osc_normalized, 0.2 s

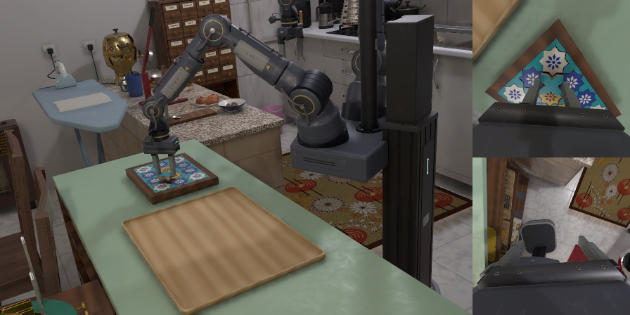R 397 -203 317, 0 0 -100, 0 -100 0, 110. L 484 453 65, 0 0 -100, 93 38 0, 44. Base. Camera -731 1443 694, 62 -69 -36, -77 -63 -11

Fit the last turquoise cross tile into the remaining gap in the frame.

[0.000, 0.000, 0.000, 0.000, 0.000, 0.000, -1.00, 0.016, -0.012, -0.017, 0.000, 0.000, 0.000, 0.27, 0.000, 0.000, 0.000]
